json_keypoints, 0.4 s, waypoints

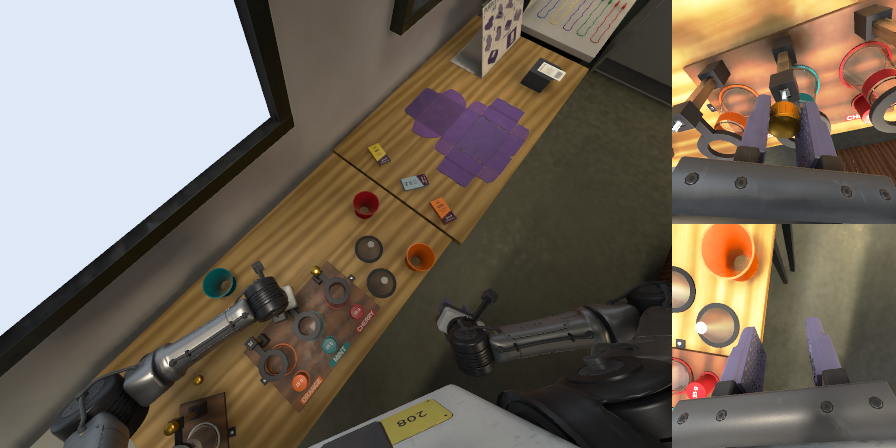R 142 -330 229, 39 -39 -83, -70 -71 0, 40. L 314 104 209, 0 0 -100, 0 -100 0, 26. Base. Head -20 69. Camera 213 -19 962, 34 -12 -93, -34 -94 0
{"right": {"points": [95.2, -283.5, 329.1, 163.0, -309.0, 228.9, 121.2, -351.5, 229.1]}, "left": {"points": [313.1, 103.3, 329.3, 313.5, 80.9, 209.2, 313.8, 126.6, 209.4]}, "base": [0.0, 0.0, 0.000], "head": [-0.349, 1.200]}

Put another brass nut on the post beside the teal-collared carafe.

{"right": {"points": [95.2, -283.5, 329.1, 163.0, -309.0, 228.9, 121.2, -351.5, 229.2]}, "left": {"points": [313.8, 103.2, 321.2, 314.0, 92.7, 201.2, 314.1, 112.7, 201.1]}, "base": [0.0, 0.1, 0.000], "head": [-0.348, 1.200]}
